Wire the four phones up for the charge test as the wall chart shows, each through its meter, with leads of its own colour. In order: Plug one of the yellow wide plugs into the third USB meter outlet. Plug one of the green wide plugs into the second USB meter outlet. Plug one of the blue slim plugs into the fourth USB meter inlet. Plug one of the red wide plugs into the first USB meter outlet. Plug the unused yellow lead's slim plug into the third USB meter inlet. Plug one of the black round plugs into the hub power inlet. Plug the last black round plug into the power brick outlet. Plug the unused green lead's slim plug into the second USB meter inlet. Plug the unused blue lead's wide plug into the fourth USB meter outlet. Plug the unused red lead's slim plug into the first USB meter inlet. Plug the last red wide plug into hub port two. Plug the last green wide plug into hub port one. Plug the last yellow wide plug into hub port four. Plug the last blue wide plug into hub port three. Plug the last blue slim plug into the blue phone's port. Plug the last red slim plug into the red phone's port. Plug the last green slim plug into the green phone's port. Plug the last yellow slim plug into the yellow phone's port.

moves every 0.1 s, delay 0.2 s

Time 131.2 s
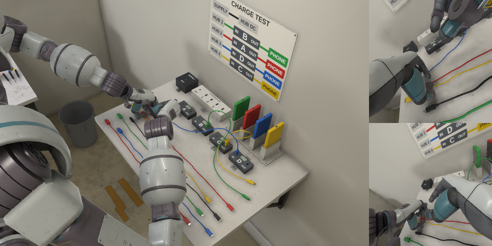C546 R475735495449555566581505558014t522534653i523582654m509555593e488729331 L460768518500600500420500440004t524460633i527425635m509446592e334676535

Lt500499501i500499501m500500501
Li500498501
Li500501500
Lt500496500i501505500
Lt500495500
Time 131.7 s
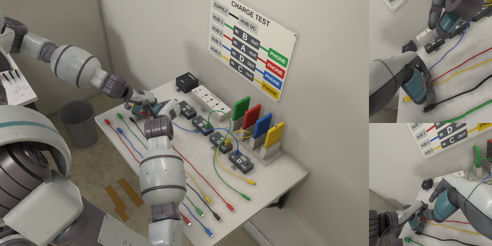C546 R475735495449555566581505558014t522534653i523582654m509555593e488729331 L460768518500600500420500440001t524458633i527426636m509446593e334676535

Li501505500
Lt500496500i500505500
Lt500497500i500505500
Lt500501500i500501500
